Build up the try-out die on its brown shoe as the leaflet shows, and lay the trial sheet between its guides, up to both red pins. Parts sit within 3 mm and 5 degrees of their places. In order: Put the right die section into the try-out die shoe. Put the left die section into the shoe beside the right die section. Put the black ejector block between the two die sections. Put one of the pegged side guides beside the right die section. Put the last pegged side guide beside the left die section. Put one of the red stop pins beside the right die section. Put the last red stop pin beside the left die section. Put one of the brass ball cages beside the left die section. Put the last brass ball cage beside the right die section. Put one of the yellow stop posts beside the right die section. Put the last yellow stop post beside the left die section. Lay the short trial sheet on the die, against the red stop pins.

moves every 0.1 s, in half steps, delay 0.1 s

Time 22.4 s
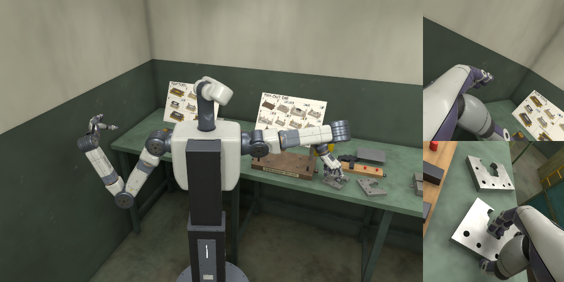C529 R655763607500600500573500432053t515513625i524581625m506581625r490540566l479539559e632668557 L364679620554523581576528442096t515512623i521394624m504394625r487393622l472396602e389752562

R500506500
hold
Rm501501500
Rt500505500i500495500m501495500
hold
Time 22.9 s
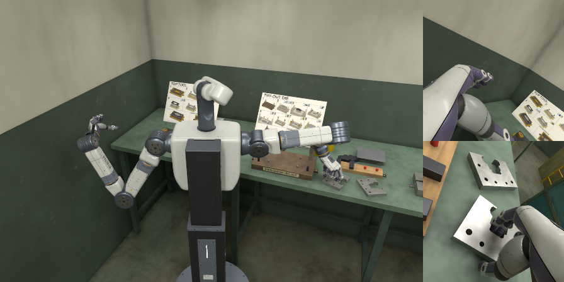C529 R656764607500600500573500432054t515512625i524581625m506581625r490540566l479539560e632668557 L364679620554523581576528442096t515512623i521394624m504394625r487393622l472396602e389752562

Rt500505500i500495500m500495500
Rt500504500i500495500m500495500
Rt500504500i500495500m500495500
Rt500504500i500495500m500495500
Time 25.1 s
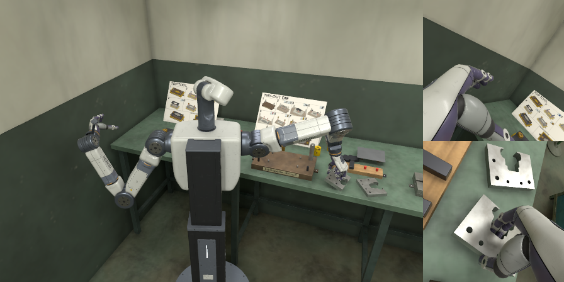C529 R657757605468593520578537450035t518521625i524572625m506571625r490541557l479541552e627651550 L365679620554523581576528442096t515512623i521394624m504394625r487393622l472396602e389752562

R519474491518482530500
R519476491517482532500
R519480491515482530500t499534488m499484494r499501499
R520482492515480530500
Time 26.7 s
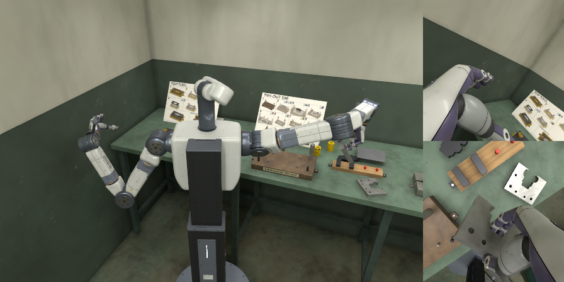C529 R658707606423564501564577499035t514525624i524575626m506575627r490543556l478542551e625651542 L365679620554524581576528442096t515512623i521394624m504394625r487393622l472396602e389752562

R475486522500462500500e507506522
R473490520500462500500e506508519
R472492522500462500500e506510519
R473492520501462498500
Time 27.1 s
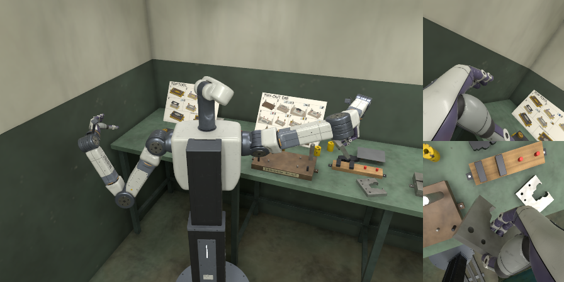C529 R654707609425564482562577515035t515525624i524575626m506575627r490543556l478542551e627653545 L365679620554524581576528442096t515512623i521394624m504394625r487393622l472396602e389752562

R473492520501462498500
R473492520501462498500
R472492522500460500500
R471492521500462500500
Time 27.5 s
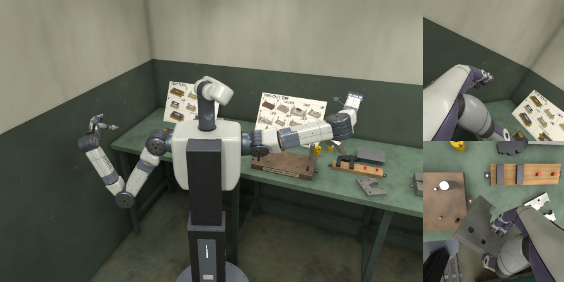C529 R649707613433564462555577532035t515525624i524575626m506575627r490543556l478542551e628656549 L365679620554524581576528442096t515512623i521394624m504394625r487393622l472396602e389752562

R472492519501462498500e502500518
R472490519503462500500e496484519
R471490521503462500500e498490520
R471492521501462498500e498492520
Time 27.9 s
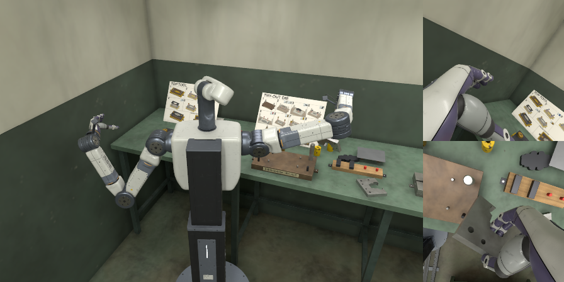C529 R644707616447564444544577547035t515525624i524575626m506575627r490543556l478542551e629656554 L365679620554524581576528442096t515512623i521394624m504394625r487393622l472396602e389752562

R472492519501462498500e494476523
R472492519501464498500e492474521
R469490520503462500500e495482521
R469492520503462500500t504527491m500476490e496490519
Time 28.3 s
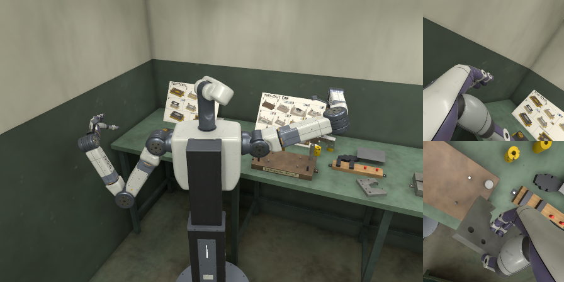C529 R638707620467564431527577558035t515525624i524575626m506575627r490543556l478542551e628653560 L365679620554524581576528442096t515512623i521394624m504394625r487393622l472396602e389752562

R470492518501462498500e496490519
R470492518500462500500e495488521
R470490518502462501500e493484520
R470492518503462500500e493484517
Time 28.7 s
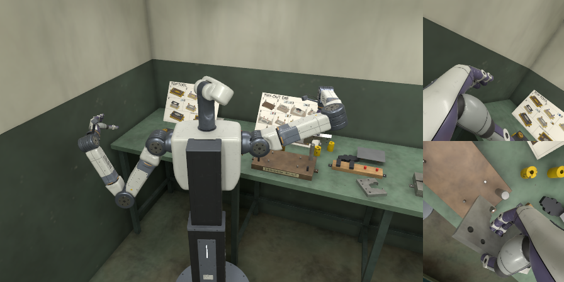C529 R633707624488564424509577563035t516525624i525575626m507575626r490543556l478542551e627650565 L365679620554524581576528442096t515512623i521394624m504394625r487393622l472396602e389752562

R468492517503464500500e493484517
R468492517503464500500
R468492517502462501500
R470492515500462500500
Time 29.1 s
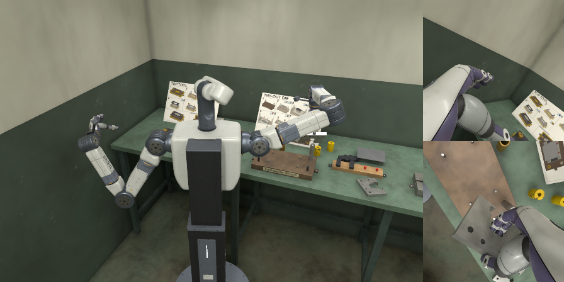C529 R628707627507564424494577564035t516525624i525575626m507575626r490543556l478542551e626648568 L365679620554524581576528442096t515512623i521394624m504394625r487393622l472396602e389752562

R468492517501462498500
R468490517503462500500
R468490514502462501500
R469492513502462501500
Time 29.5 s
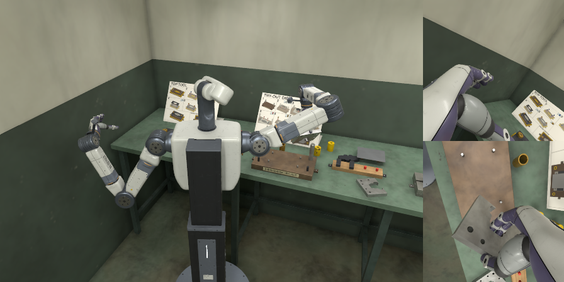C529 R623706631531564430474577558035t516524624i525575626m507575626r490543556l478542551e624644572 L365679620554524581576528442096t515512623i521394624m504394625r487393622l472396602e389752562

R470492515502462501500
R470492515502462501500
R469494513502462501500
R469498513502462501500
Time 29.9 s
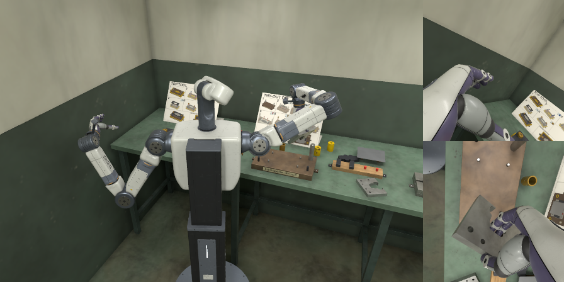C529 R617707635549564441458577549035t516524624i525575626m507575626r490543556l478542551e622642575 L365679620554524581576528442096t515512623i521394624m504394625r487393622l472396602e389752562

R469502513502462501500
R469512513502462501500e501508513
R470528511502462501500
R473554510502466501500
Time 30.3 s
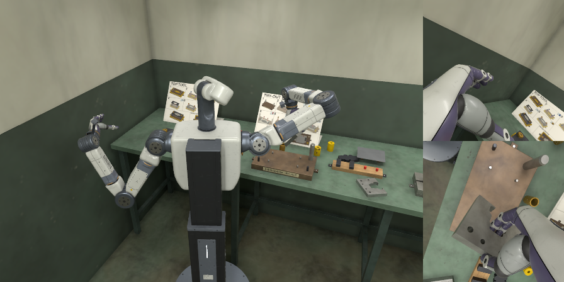C529 R612711638564564458446577535035t516524624i525575626m507575626r490543556l478542551e622644578 L365679620554524581576528442096t515512623i521394624m504394625r487393622l472396602e389752562

R476574510502470501500
R481588506500476500500
R487588505502486501500
R492572501502494501500
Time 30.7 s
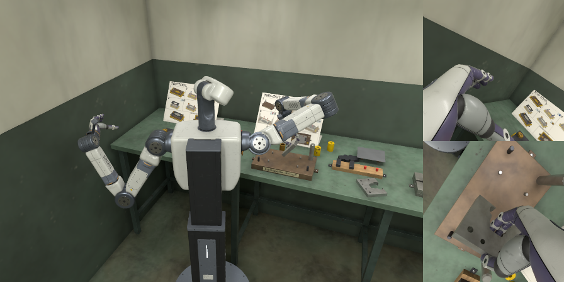C529 R609730640570564469441577525035t516524624i525574626m507575626r490543556l478542551e622647585 L365679620554524581576528442096t515512623i521394624m504394625r487393622l472396602e389752562

R496548499
R496518499t502531489i497479494m498479492
hold
R496490499
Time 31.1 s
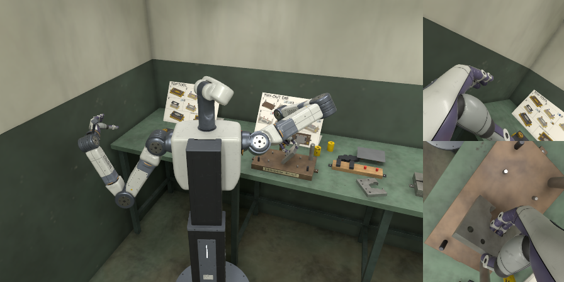C529 R609738640571564470441577525035t516525624i524575626m506575626r490543556l478542551e622649587 L365679620554524581576528442096t515512623i521394624m504394625r487393622l472396602e389752562

hold
hold
R497498498504496505500
R496502495508492510500
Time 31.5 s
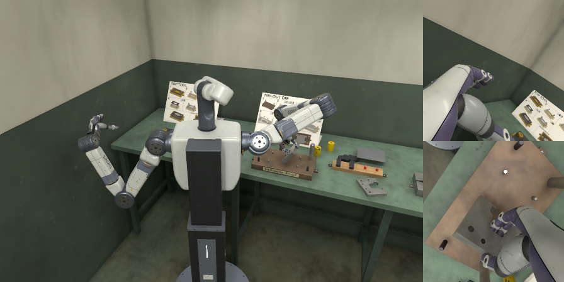C529 R609737640571564471441576525035t516525624i524575626m506575626r490543556l478542551e622649587 L365679620554524581576528442096t515512623i521394624m504394625r487393622l472396602e389752562

R496504495506492512500
R498504496504494508500
R500502497504498508500
R500500497505500511500
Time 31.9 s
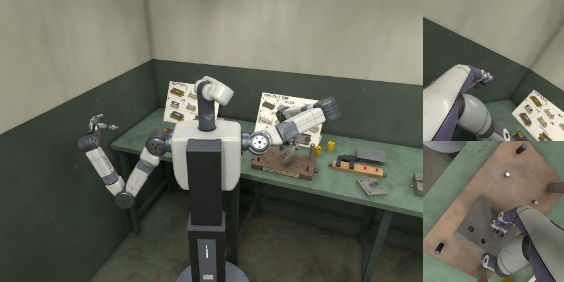C529 R609740640568570477435572525035t516525624i524575626m506575626r490543556l478542551e625653583 L365679620554524581576528442096t515512623i521394624m504394625r487393622l472396602e389752562

R506500495507500517500
R513502492510500524500
R518504488512500531500
R518506488516500533500
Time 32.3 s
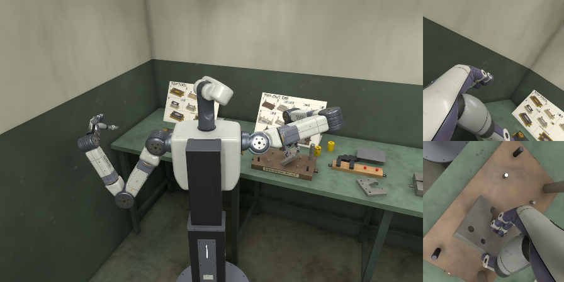C529 R612743639555582482424558529035t516525624i524575626m506575626r490543556l478542551e630664571 L365679620554524581576528442096t515512623i521394624m504394625r487393622l472396602e389752562

R516508492516500536500
R515510493515500535500
R513512492515500535500e492622448
R510510492514500532500e486598461
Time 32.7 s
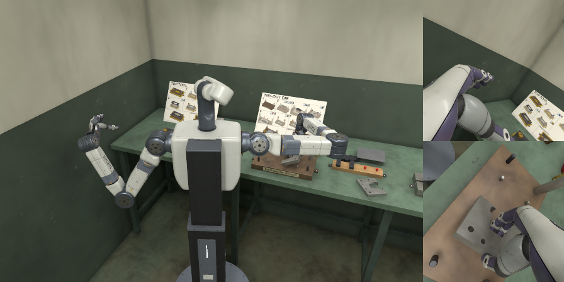C529 R615747638532594492412533534035t515525624i524575626m506575626r490543556l478542551e632691556 L365679620554524581576528441096t515512623i521394624m504394625r487393622l472396602e389752562

R509506494512500525500
R505500496509500519500
R502496497
hold
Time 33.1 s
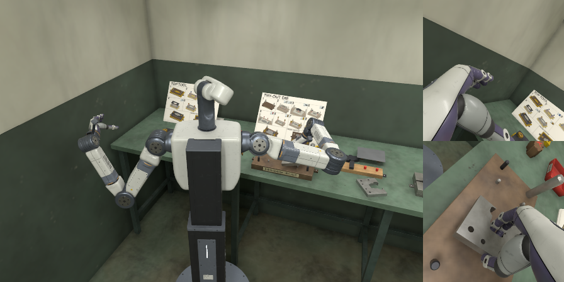C529 R616750637518598497408518536035t516525624i524575626m506575626r490543556l478542551e630701552 L365679620554524581576528442096t515512623i521394624m504394625r487393622l472396602e389752562

hold
hold
R500494497504500505500
R504498498505500511500
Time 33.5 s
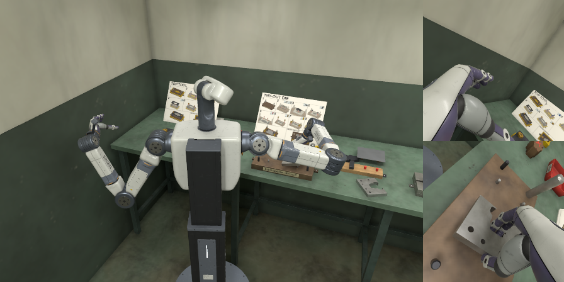C529 R617750637518598498408517536035t516525624i524575626m506575626r490543556l478542551e629702552 L365679620554524581576528442096t515512623i521394624m504394625r487393622l472396602e389752562

R505502496506500516500
R505504496507500517500
R505506496509500521500
R504508498509500521500
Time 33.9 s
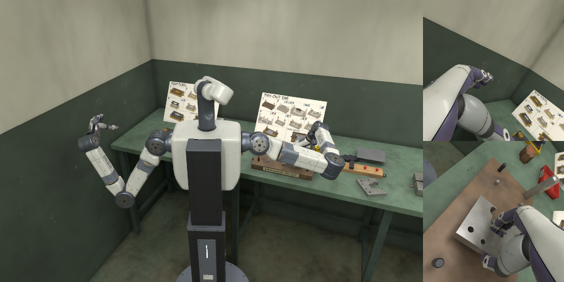C529 R618753636505600502407504536035t516524624i524574626m506574626r490543556l478542551e627707550 L365679620554524581576528442096t515512623i521394624m504394625r487393622l472396602e389752562

R502506497509500519500
R502502497507500515500t501531489m500480493
hold
R498494499
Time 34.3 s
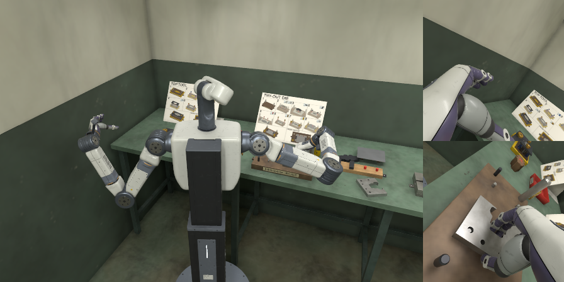C529 R618755636496600507407493537035t515524624i524574626m506574627r490543556l478542551e626712549 L365679620554524581576528442096t515512623i521394624m504394625r487393622l472396602e389752562

hold
hold
R498502499t501524493i499485497m500485495
Rt500508498i500495499m500495498
Rt500499500i500501500m500501500
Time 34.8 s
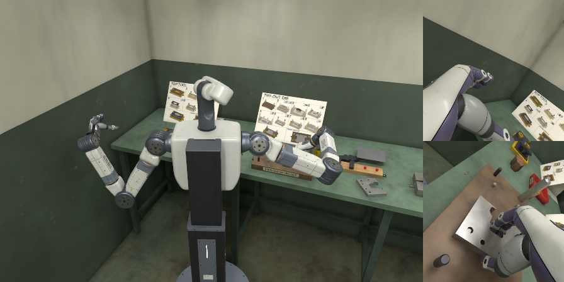C529 R618755636496600507407494537035t515523624i524574626m507574627r490543556l478542551e626712549 L365679620554524581576528442096t515512623i521394624m504394625r487393622l472396602e389752562

Rt500497500i499503500m500503500
Rt500496500i500505500m500505500
Rt500489500i500510500m500509499r500498503l501498502
Rt500488500i500505500m500506499r500497504l500499503
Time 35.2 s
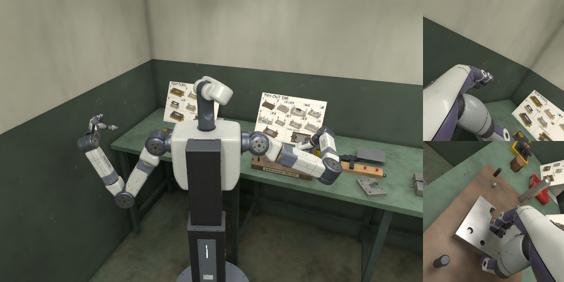C529 R618755636495600507407493536043t515520624i524578626m506578627r490543556l478542551e626712549 L364679620554523581576528442096t515512623i521394624m504394625r487393622l472396602e389752562

Rt500489500m500502499r500498506l501498506
R500500500t500492500l500499504
R501486498l500500502
R503468500t500498501i500499500r500500502l500500502
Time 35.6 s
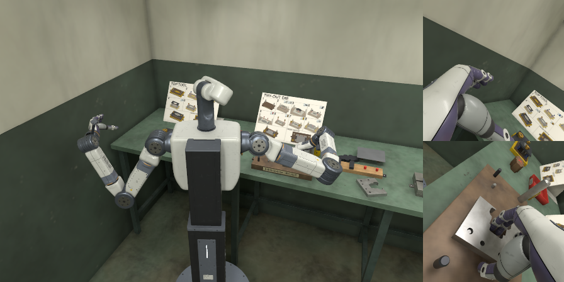C529 R618754636495600507407493536058t515509624i524582626m506582626r490540562l478539556e626712549 L364679620554523581576528442096t515512623i521394624m504394625r487393622l472396602e389752562

R500446500t500504501r500500502e509478501
R499430502t500505500r500500502
R500416500t500505500r500500502l501500501
R500410500
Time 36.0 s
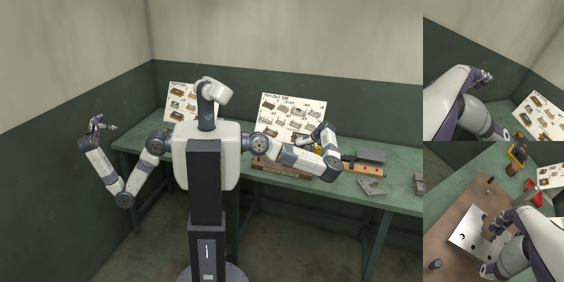C529 R618744636495600507407493536057t515510625i524581626m506582625r490540564l478539558e627708549 L364679620554523581576528442096t515512623i521394624m504394625r487393622l472396602e389752562

R500412500
R500420500l500500501
R500440500
R500458500
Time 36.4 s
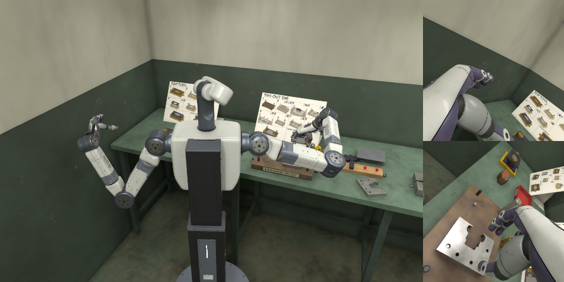C529 R618726636495600507407493536054t515512625i524581626m506582625r490540566l479539559e629703552 L364679620554523581576528442096t515512623i521394624m504394625r487393622l472396602e389752562

R502478501
hold
hold
hold
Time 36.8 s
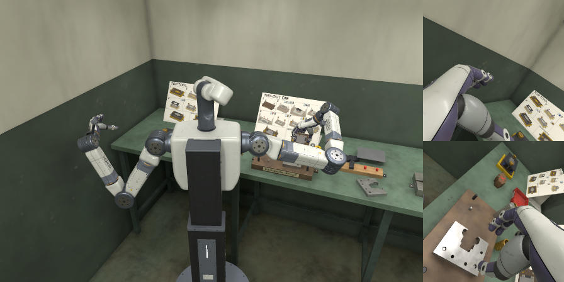C529 R618720636495600507407493536054t515512625i524581626m506582625r490540566l479539560e630701553 L364679620554523581576528442096t515512623i521394624m504394625r487393622l472396602e389752562

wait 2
R497502505496504499500
R495504511493508500500
R493506517491512499500
R492508521488516496500
